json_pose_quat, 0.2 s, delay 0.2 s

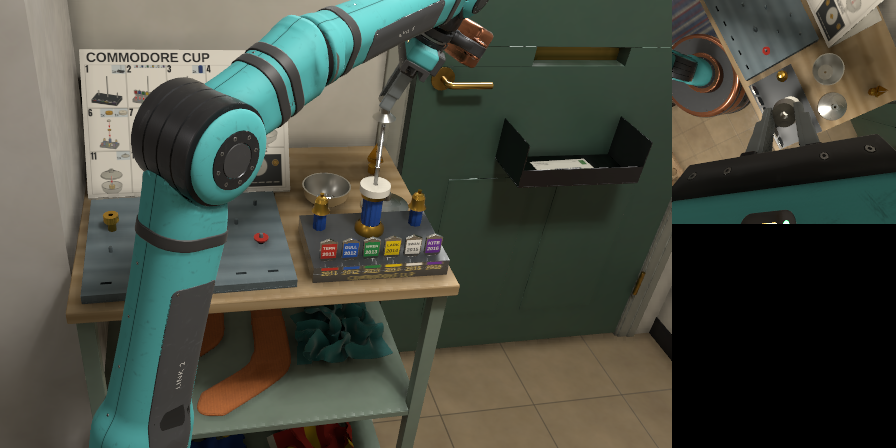R 618 -316 1096, 0 41 -91, 100 1 0, 26. Camera -502 -244 1590, 82 0 -57, 5 -100 8
{"arm": {"position": [0.618, -0.316, 1.096], "rotation": [0.148, -0.688, -0.695, -0.148], "gripper": 0.026}}

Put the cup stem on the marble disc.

{"arm": {"position": [0.619, -0.316, 1.085], "gripper": 0.017}}
